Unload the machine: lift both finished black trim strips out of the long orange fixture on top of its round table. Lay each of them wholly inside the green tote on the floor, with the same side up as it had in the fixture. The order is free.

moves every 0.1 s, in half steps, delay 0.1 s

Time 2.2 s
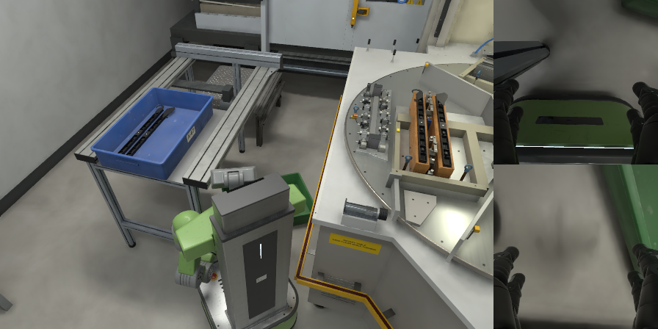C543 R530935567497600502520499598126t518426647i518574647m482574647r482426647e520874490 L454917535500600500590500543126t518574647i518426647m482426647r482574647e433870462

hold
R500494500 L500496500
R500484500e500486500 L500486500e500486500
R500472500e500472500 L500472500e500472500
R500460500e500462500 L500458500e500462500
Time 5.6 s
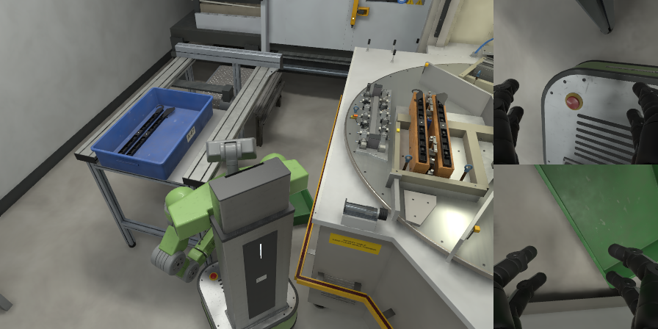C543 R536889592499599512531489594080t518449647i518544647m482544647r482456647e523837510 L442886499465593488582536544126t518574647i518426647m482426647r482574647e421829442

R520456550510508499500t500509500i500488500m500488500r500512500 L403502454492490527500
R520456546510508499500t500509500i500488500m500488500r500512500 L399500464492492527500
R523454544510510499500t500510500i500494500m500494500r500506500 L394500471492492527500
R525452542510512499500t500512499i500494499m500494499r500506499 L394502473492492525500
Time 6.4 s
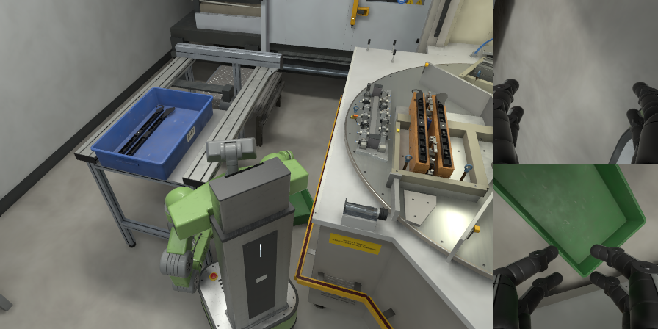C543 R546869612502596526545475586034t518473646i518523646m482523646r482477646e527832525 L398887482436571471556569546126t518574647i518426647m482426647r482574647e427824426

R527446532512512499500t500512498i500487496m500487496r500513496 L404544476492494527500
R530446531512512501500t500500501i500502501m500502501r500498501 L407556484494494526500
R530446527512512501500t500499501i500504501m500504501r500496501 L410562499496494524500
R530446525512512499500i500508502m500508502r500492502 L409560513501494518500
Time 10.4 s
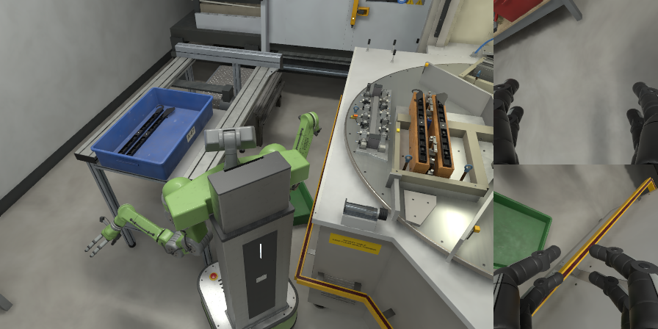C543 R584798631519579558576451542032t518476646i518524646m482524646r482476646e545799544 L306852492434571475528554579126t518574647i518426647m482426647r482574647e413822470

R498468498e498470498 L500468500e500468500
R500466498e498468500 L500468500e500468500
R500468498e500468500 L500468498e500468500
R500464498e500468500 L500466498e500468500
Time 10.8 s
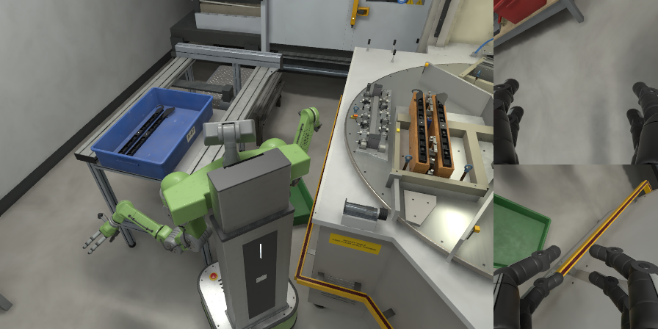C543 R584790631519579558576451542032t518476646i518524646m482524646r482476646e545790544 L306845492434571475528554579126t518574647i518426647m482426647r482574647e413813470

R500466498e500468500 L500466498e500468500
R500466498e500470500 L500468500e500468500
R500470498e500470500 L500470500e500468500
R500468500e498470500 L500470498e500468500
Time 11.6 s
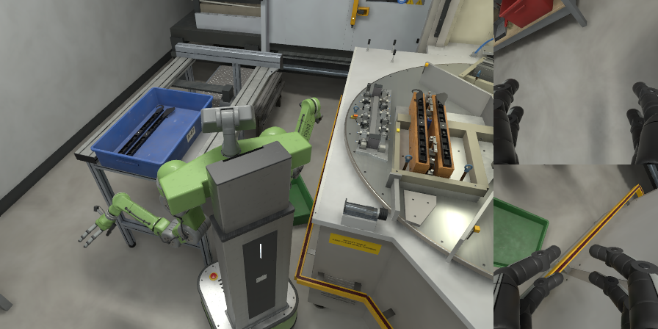C543 R584777631519579558576451542032t518476646i518524646m482524646r482476646e545778544 L306832492434571475528554579126t518574647i518426647m482426647r482574647e413801470

R500468498e498470498 L500470498e500468500
R500464498e500468500 L500466498e500468500
R500466498e500468500 L500466498e500468500
R500468498e498470500 L500468498e500468500
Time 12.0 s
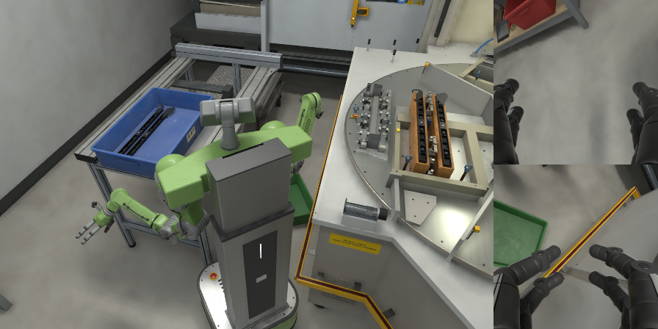C543 R584770631519579558576451542032t518476646i518524646m482524646r482476646e545771544 L306825492434571475528554579126t518574647i518426647m482426647r482574647e413794470

R500466498e500468500 L500468498e500468500
R500466498e500468500 L500468500e500468500
R500466498e500468500 L500468500e500468500
R500466498e498468500 L500468498e500468500
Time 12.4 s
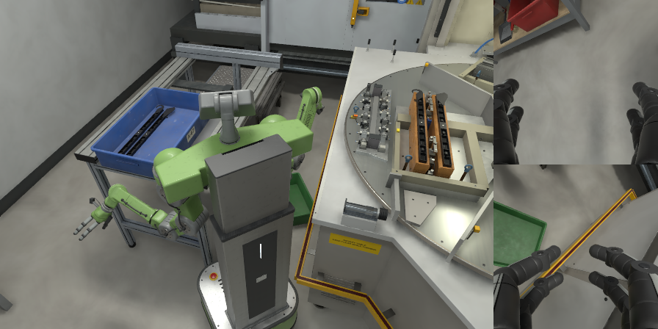C543 R584763631519579558576451542032t518476646i518524646m482524646r482476646e545764544 L306818492434571475528554579126t518574647i518426647m482426647r482574647e413787470

R500466498e498468500 L500466498e500468500
R498468498e498470500 L500468498e500468500
R498468498e498472500 L500470498e500468500
R500468498e500470500 L500470498e500470500
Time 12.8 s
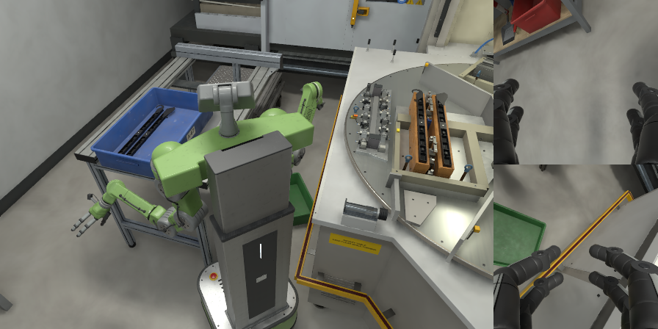C543 R584756631519579558576451542032t518476646i518524646m482524646r482476646e545757543 L306811492434571475528554579126t518574647i518426647m482426647r482574647e413780470

R500468498e500470500 L500468498e500470500
R500468498e500470500 L500468498e500470500
R500468498e500470500 L500470498e500470500
R500468498e500470500 L500470500e500470500
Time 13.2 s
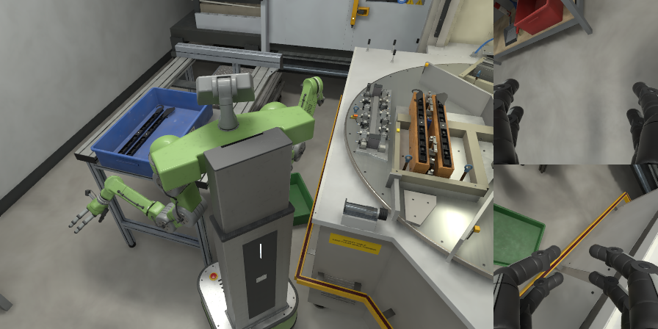C543 R584749631519579558576451542032t518476646i518524646m482524646r482476646e545749543 L306803492434571475528554579126t518574647i518426647m482426647r482574647e413772470

R500470498e500472500 L500472500e500470500
R500476498e498474498 L500478498e502472500
R500484498e498482496 L500486498e502476498
Le500488500
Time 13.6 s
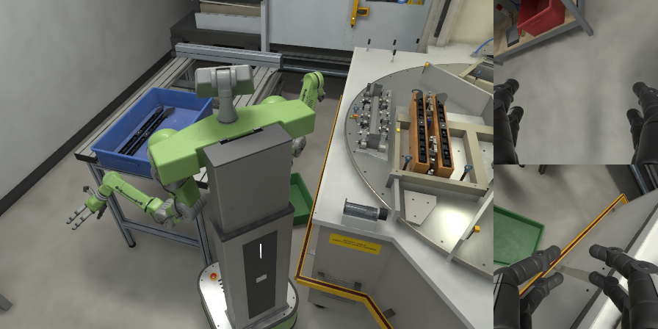C543 R584744631519579558576451542032t518476646i518524646m482524646r482476646e545744543 L306798492434571475528554579126t518574647i518426647m482426647r482574647e413767470

hold
hold
hold
hold
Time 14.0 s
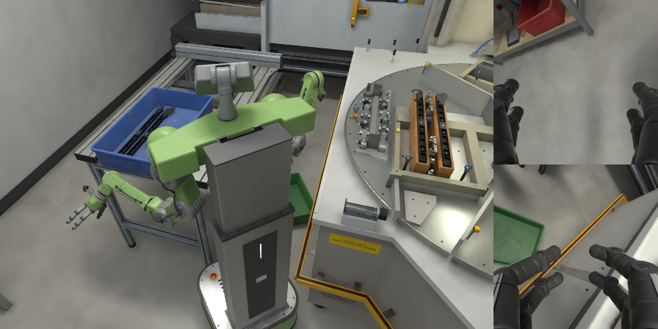C543 R584743631519579558576451542032t518476646i518524646m482524646r482476646e544743543 L306798492434571475528554579126t518574647i518426647m482426647r482574647e414766469

R518484505502502502500
R537468513504506504500
R555456515503510506500
R565450513505512508500
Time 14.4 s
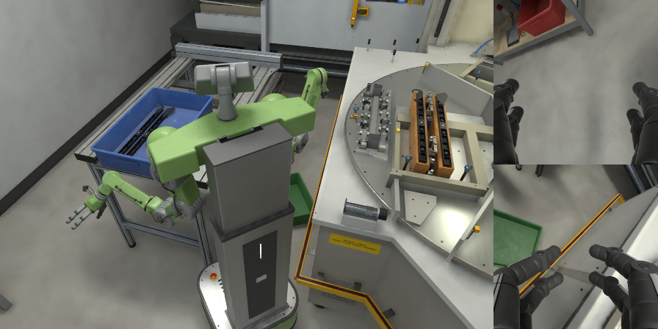C543 R589739633519579558578452540032t518476646i518524646m482524646r482476646e547740545 L306798492434571475528554579126t518574647i518426647m482426647r482574647e414766469

R576442508505516508500
R584438499505518510500
R589438489505520510500
R590442481505520508500
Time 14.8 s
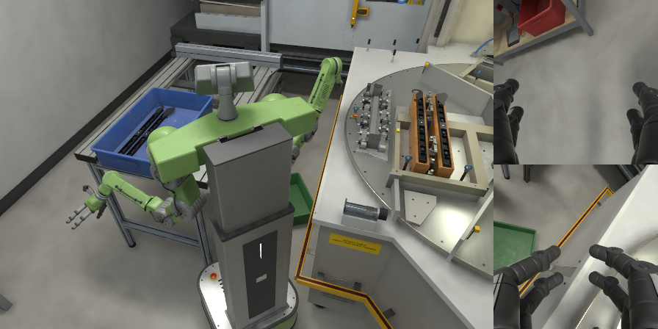C543 R606727634519579558586458529032t518476646i518524646m482524646r482476646e557728550 L306798492434571475528554579126t518574647i518426647m482426647r482574647e414766469

R591446471503520508500
R591448463503520510500
R590450455503522510500
R586454451501522508500e547452488
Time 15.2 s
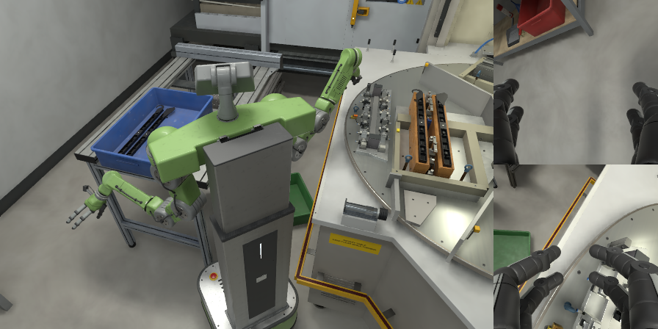C543 R626716628522579557592464514032t518476646i518524646m482524646r482476646e568715550 L306798492434571475528554579126t518574647i518426647m482426647r482574647e414766469

R583460443501522508500e547458484 L498500498
R581462438501522508500
R578466432501522510500
R576470428501522510500
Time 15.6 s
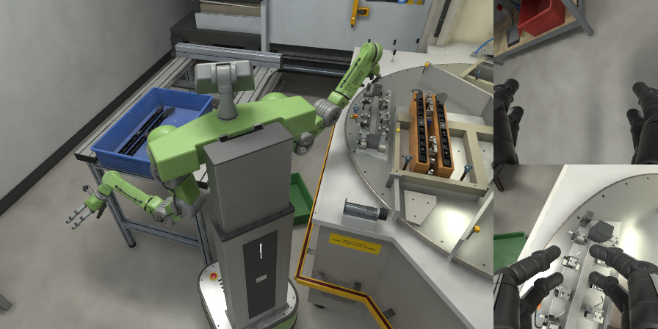C543 R645708616525581554596471499032t518476646i518524646m482524646r482476646e579705546 L306798492434571475528554579126t518574647i518426647m482426647r482574647e413765469

R572472424501522510500
R569476419501522510500
R565478415501522510500
R563482413501522510500
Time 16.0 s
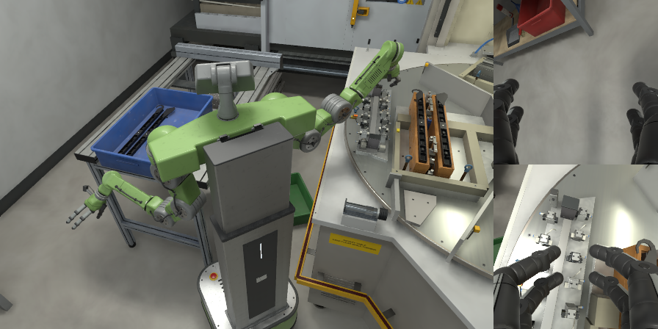C543 R662703597526583550596481481032t518476646i518524646m482524646r482476646e588692536 L306798492434571475528554579126t518574647i518426647m482426647r482574647e413765470

R558486408501522510500e531474460
R554490406499522510500 Le500506500
R550492404499522510500
R544496403499522512500
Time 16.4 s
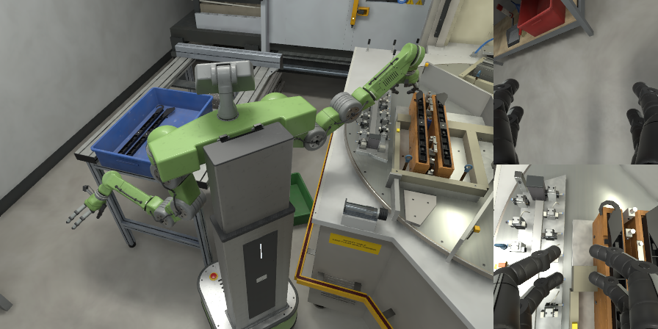C543 R673701580527585546594488468032t518476646i518524646m482524646r482476646e593688529 L306798492434571475528554579126t518574647i518426647m482426647r482574647e413765470

R538496407501522512500
R533500412501520510500
R526502426499516508500e513490467
R519502437499514508500e518498473 Le502498500
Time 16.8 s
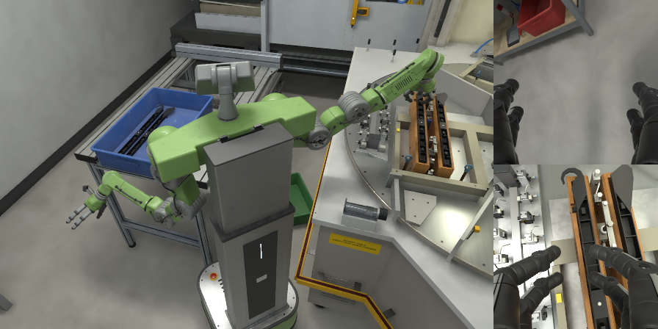C543 R681701561526587543589496454032t518476646i518524646m482524646r482476646e597681519 L306798492434571475528554579126t518574647i518426647m482426647r482574647e413765470

R514502451500510506500e512500479
R509504461500508504500e507494483 Le500502500
R504500478e501494492
R499500492500502502500e500498498
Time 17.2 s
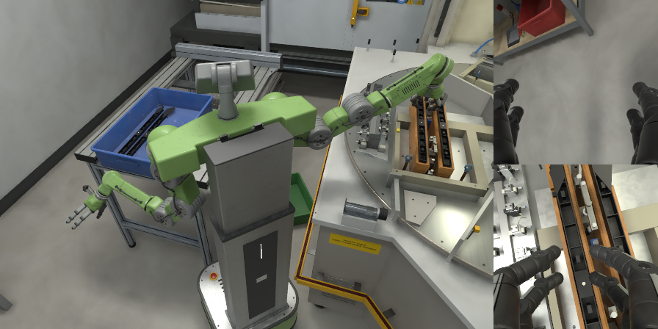C543 R684702551525588541585500447032t518476646i518524646m482524646r482476646e599680514 L306798492434571475528554579126t518574647i518426647m482426647r482574647e413765470

Re500500502
R498498500
hold
hold
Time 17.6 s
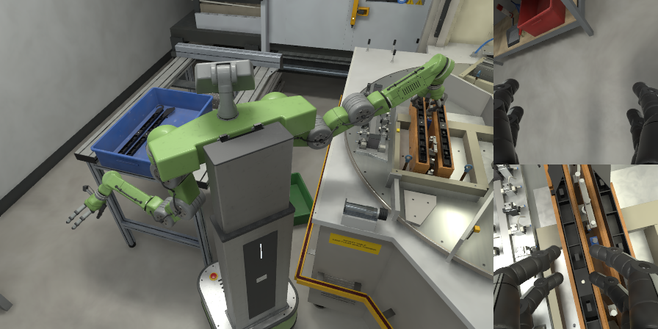C543 R684702551524588540585501447032t518476646i518524646m482524646r482476646e600680514 L306798492434571475528554579126t518574647i518426647m482426647r482574647e413765470

hold
hold
hold
R496496498
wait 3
R504518496498500500500
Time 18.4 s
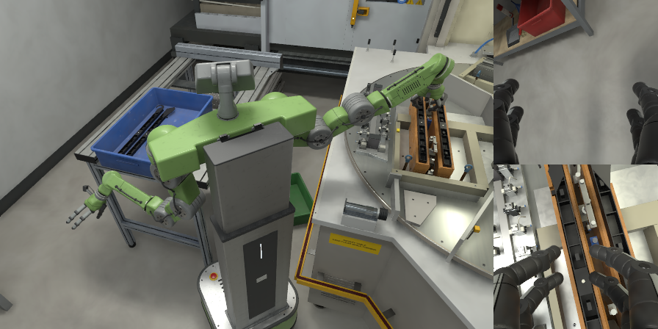C543 R683702551525588540585501447032t518476646i518524646m482524646r482476646e599680514 L306798492434571475528554579126t518574647i518426647m482426647r482574647e413765470

R510536495
R510544495498500502500
R508542495
R502534494
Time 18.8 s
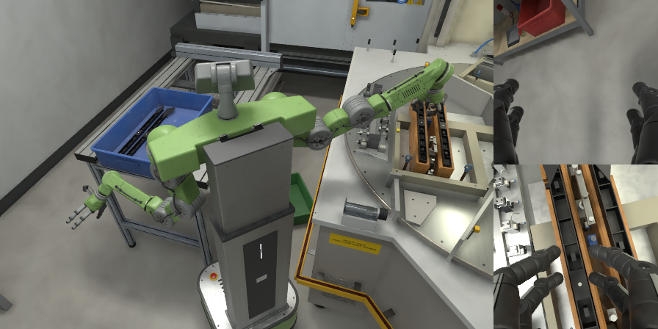C543 R685708550524589539585500447032t518476646i518524646m482524646r482476646e600683514 L306798492434571475528554579126t518574647i518426647m482426647r482574647e413765470

R500524496
R498510498
hold
R498498500
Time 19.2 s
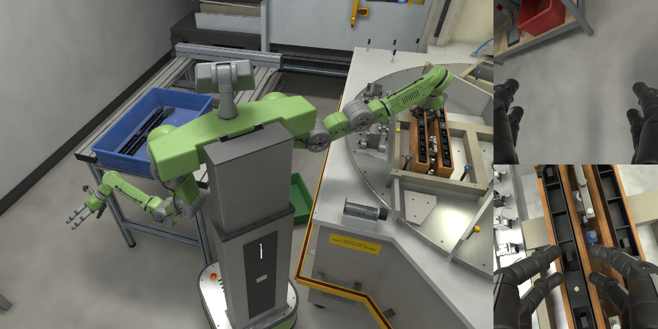C543 R686714549524589539585500447032t518476646i518524646m482524646r482476646e601688514 L306798492434571475528554579126t518574647i518426647m482426647r482574647e413765470

hold
hold
R500500498
R500502498
R500504498
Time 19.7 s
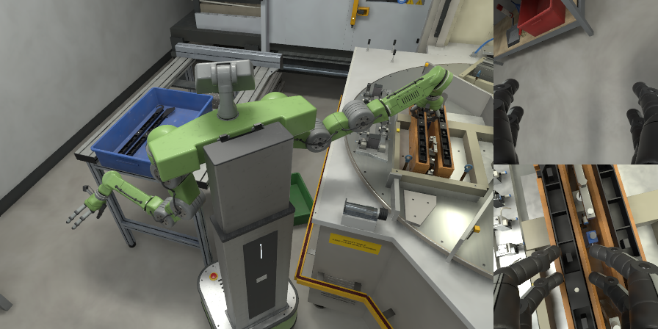C543 R686715550524589539585500447032t518476646i518524646m482524646r482476646e601687514 L306798492434571475528554579126t518574647i518426647m482426647r482574647e413765470

R498508500
R498510500
R498510498
R498510498
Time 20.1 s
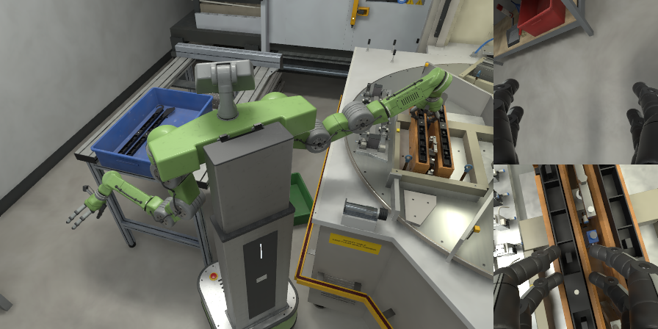C543 R686717550524589539585500447032t518476646i518524646m482524646r482476646e601689514 L306798492434571475528554579126t518574647i518426647m482426647r482574647e413765470

R498512498
R500516498
R500498498
Rr500498502
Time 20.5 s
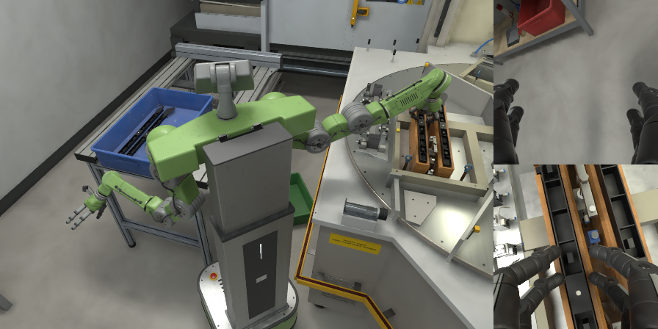C543 R686717550524589539585501447032t518476646i518524646m482524646r482477646e601689514 L306798492434571475528554579126t518574647i518426647m482426647r482574647e413765470

hold
hold
R498500498
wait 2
R498498496498502500500
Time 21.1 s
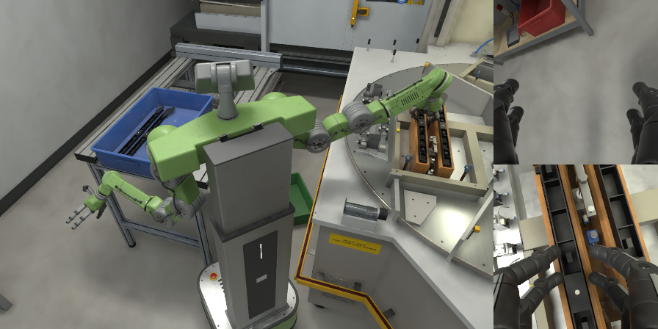C543 R686717550524589539585500447032t518476646i518524646m482524646r482476647e601689514 L306798492434571475528554579126t518574647i518426647m482426647r482574647e413765470

R496498496t500504500i500496500m500496500r500505500
R496498496t500505500i500495500m500495500r500506500
Rt500505500
Rt500505500i500495500m500495500r500506499
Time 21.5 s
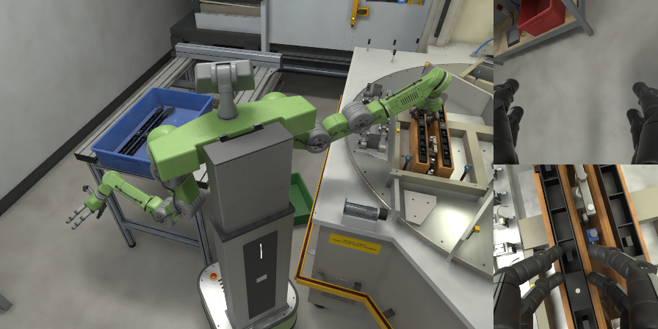C543 R686716549524589538584500446026t518479646i518521646m482521646r482478647e600689514 L306798492434571475528554579126t518574647i518426647m482426647r482574647e413765470

Rt500501499i500498499m500497499r500504498
Rt500503499i500494498m500492498r500509497
Rt500506497i500490496m500487495r500514495
Ri500490496m500487495r500515495
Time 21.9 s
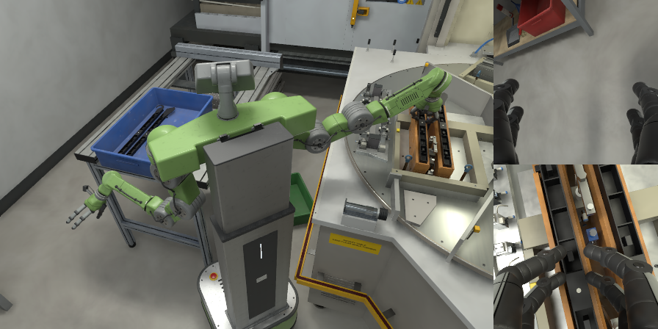C543 R686717549524589538584500446018t518483646i518516646m482519647r482480647e600689514 L306798492434571475528554579126t518574647i518426647m482426647r482574647e413765470

hold
Ri500498499
hold
hold
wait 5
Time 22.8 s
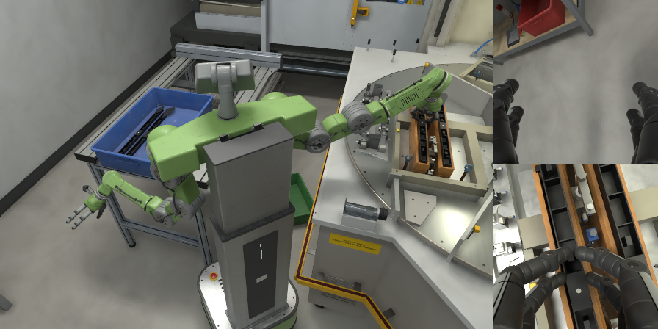C543 R686717549524589538584500447003t518488643i518507642m482518646r482480647e600689514 L306798492434571475528554579126t518574647i518426647m482426647r482574647e413765470

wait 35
Ri500501501m500489496r500513496
Rt500497501i500505502m500493497r500508497
Rt500492503i500511504m500500499r500502499
Rt500491503i500513504m500503500r500498500
hold
Rm500502501r500499500
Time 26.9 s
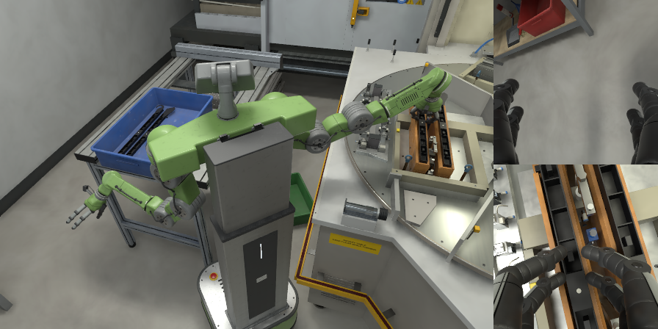C543 R686717549524589538584500446019t518481646i518516646m482520646r482479647e600689514 L306798492434571475528554579126t518574647i518426647m482426647r482574647e413765470

R498498500
hold
R496498502m500499500
R496500500
